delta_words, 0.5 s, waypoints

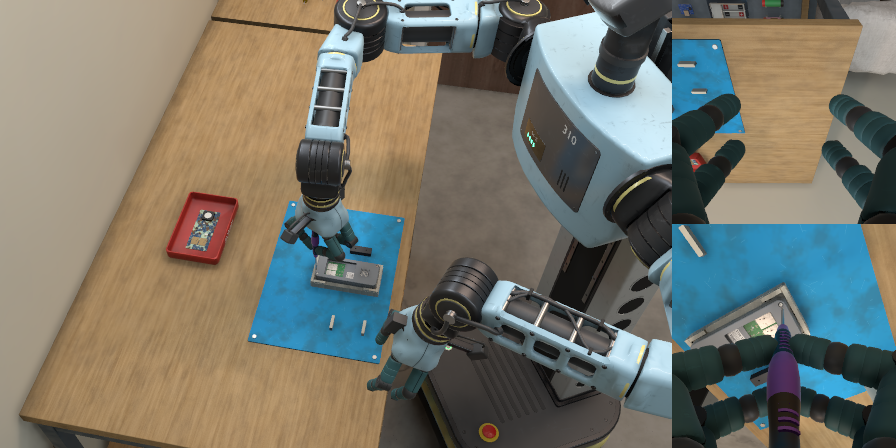R -23 1049 772, 0 100 2, -78 -1 63, 3, tips 18 -10 107, 19 9 107, -19 5 109, -19 -5 109. L 78 957 497, -34 94 7, -19 0 -98, 58, tips 19 37 131, 19 -36 131, -19 -37 131, -19 36 131. Base. Camera 1135, 0 79 62, 100 0 0

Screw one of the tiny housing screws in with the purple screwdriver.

R left 22 ccw 76 close 3t499510492i507485486m500483483r500517483 L right 0 open 1t500500500i500500500m500500500r500500500
